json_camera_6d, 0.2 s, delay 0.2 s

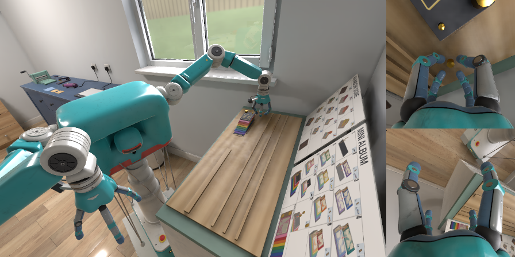R -205 216 452, 12 82 56, 79 -41 45, 126, tips 0 -73 123, 72 0 123, 0 72 123, -72 0 123. L 408 -94 1088, 12 82 56, -92 -11 37, 34, tips 0 24 123, 23 0 123, 0 -24 123, -25 0 123. Base. Camera 611, -13 -82 -56
{"right": {"position": [-0.205, 0.216, 0.452], "rotation": [-0.597, -0.389, 0.701, 0.794, -0.413, 0.446], "gripper": 0.126, "thumb": [0.000, -0.073, 0.123], "index": [0.072, 0.000, 0.123], "middle": [0.000, 0.072, 0.123], "ring": [-0.072, 0.000, 0.123]}, "left": {"position": [0.408, -0.094, 1.088], "rotation": [-0.365, 0.563, -0.741, -0.923, -0.114, 0.367], "gripper": 0.034, "thumb": [0.000, 0.024, 0.123], "index": [0.023, 0.000, 0.123], "middle": [0.000, -0.024, 0.123], "ring": [-0.025, 0.000, 0.123]}, "base": [0.000, 0.000, 0.000]}

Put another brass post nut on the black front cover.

{"right": {"position": [-0.205, 0.216, 0.452], "rotation": [-0.597, -0.389, 0.701, 0.794, -0.413, 0.446], "gripper": 0.126, "thumb": [0.000, -0.073, 0.123], "index": [0.072, 0.000, 0.123], "middle": [0.000, 0.072, 0.123], "ring": [-0.072, 0.000, 0.123]}, "left": {"position": [0.409, -0.087, 1.093], "rotation": [-0.365, 0.563, -0.741, -0.923, -0.113, 0.368], "gripper": 0.030, "thumb": [0.000, 0.022, 0.123], "index": [0.021, 0.000, 0.123], "middle": [0.000, -0.022, 0.123], "ring": [-0.022, 0.000, 0.123]}, "base": [0.000, 0.000, 0.000]}
